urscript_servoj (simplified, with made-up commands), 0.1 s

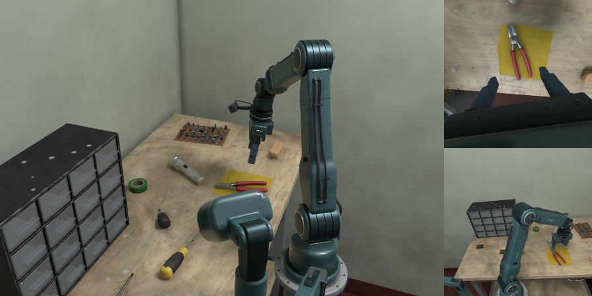R joints 58 16 112 -12 49 -65, 251 -315 141, 14 4 -99, 29 -96 0, 79. Camera -58 804 804, 30 -82 -49, -94 -35 1
servoj([1.0067, 0.2756, 1.9543, -0.2156, 0.8608, -1.1348])
rq_move(72)

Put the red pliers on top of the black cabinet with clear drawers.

servoj([1.0544, 0.3482, 1.9919, -0.2787, 0.7419, -1.1984])
